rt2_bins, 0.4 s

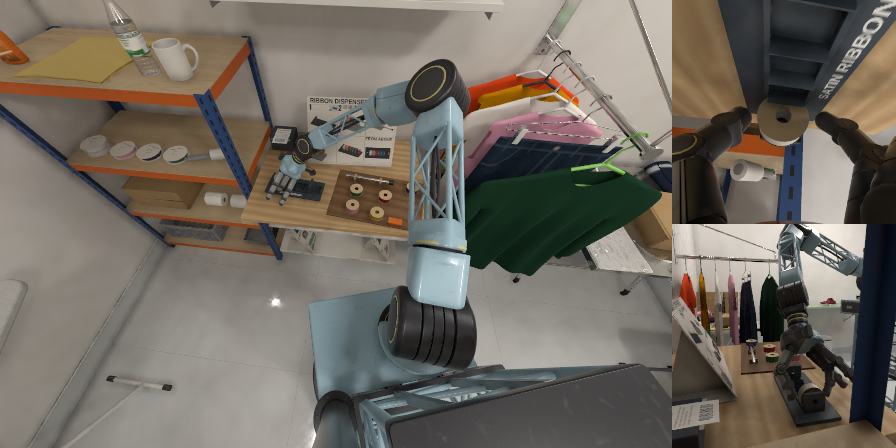R 800 305 51, 23 54 -81, -95 31 -6, 72, tips 0 -49 176, 30 122 159, 0 46 178, -30 122 159. Base. Camera 10 191 846, 53 -10 -84, -18 -98 0

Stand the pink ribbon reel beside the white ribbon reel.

0 113 105 170 97 135 133 134 128 128 128 128 129 128 128 128 128 128 129 128 128 128 128
